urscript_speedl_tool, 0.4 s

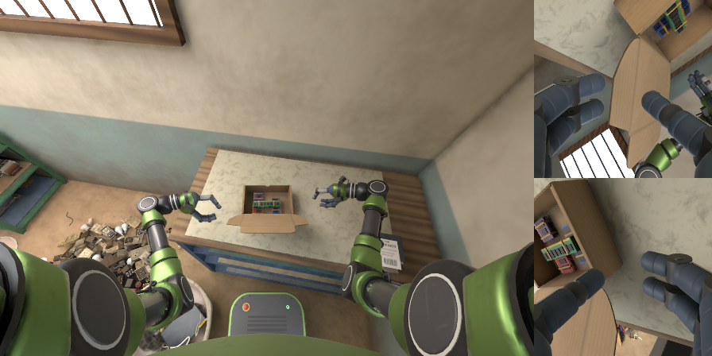R 233 812 428, -51 85 14, 80 53 -29, 29, tips 0 -24 145, 12 22 146, -12 22 147. L -216 789 361, 78 62 -5, 50 -57 66, 29, tips 0 24 145, 12 -22 146, -12 -23 147. Base. Head 0 56. Camera 1820, 0 83 56, 100 0 0

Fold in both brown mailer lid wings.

speedl(in_tool([-0.138, 0.001, -0.025, 0.42, -0.63, 0.79]), a=5) # right
rq_move(196) # right
set_thumb([0.000, 0.000, 0.000]) # right
set_index([0.000, 0.000, 0.000]) # right
set_middle([0.000, 0.000, 0.000]) # right
speedl(in_tool([-0.022, -0.011, 0.043, -0.04, -0.01, -0.01]), a=5) # left
rq_move(195) # left
set_thumb([0.000, 0.000, 0.000]) # left
set_index([0.000, 0.000, 0.000]) # left
set_middle([0.000, 0.000, 0.000]) # left
set_base([0.000, 0.000, 0.000])
set_head([0.00, 0.00])
